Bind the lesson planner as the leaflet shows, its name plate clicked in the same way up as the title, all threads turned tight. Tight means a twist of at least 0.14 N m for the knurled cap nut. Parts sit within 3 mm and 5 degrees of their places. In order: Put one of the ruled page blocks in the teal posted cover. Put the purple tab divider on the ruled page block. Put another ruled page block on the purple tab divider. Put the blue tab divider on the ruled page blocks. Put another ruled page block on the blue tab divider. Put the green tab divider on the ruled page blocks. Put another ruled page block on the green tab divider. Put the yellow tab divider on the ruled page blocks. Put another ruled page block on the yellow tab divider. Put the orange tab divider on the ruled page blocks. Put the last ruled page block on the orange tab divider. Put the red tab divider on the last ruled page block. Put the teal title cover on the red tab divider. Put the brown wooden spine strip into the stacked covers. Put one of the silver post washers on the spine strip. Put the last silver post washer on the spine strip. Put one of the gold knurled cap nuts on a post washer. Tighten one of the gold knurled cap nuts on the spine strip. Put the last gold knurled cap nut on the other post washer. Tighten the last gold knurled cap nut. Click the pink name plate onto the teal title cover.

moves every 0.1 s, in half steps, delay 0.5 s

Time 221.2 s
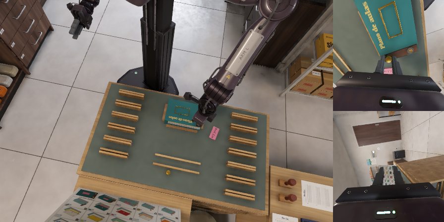C566 R407706435472514405509599512026e435643557 L553730343500600500575500566018e583604381

L500498504500608500500
L500498504500608500500e500498500
L500498504500608500500
L500498504500606500500
L502498504500606500500
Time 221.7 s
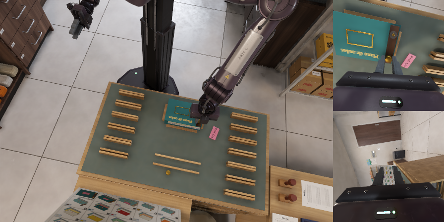C566 R407706435472514405509599512026e434643557 L552730343500600500595500470018e582602379

L502498504500608500500
L502498504500600500500
L502498504500562500500
L502498502500522500500
hold
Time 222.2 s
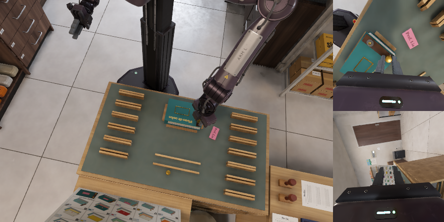C566 R407706435472514405509599512026e434643557 L552730343500600500524500403018e581601378

hold
L502498502500498500512
hold
hold
hold
